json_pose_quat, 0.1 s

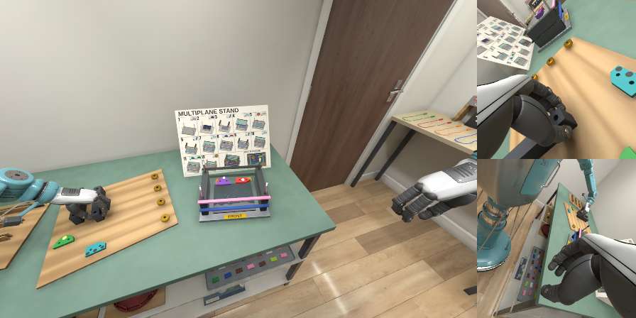R 383 -369 232, 0 0 -100, -3 100 0, 26, tips 16 26 125, 24 67 126, 6 68 126. L 443 528 37, 0 0 -100, -55 83 0, 24, tips 16 -26 125, 24 -65 126, 7 -65 126. Base. Head 4 39. Camera 152 6 557, 77 6 -63, 7 -100 0
{"right": {"position": [0.383, -0.369, 0.232], "rotation": [0.001, 0.016, -1.000, 0.000], "gripper": 0.026, "thumb": [0.016, 0.026, 0.125], "index": [0.024, 0.067, 0.126], "middle": [0.006, 0.068, 0.126]}, "left": {"position": [0.443, 0.528, 0.037], "rotation": [0.002, -0.289, 0.957, 0.001], "gripper": 0.024, "thumb": [0.016, -0.026, 0.125], "index": [0.024, -0.065, 0.126], "middle": [0.007, -0.065, 0.126]}, "base": [0.000, 0.000, 0.000], "head": [0.072, 0.688]}

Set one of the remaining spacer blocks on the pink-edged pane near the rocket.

{"left": {"gripper": 0.039, "thumb": [0.015, -0.019, 0.125], "index": [0.024, -0.073, 0.126], "middle": [0.007, -0.073, 0.126]}, "head": [0.073, 0.688]}
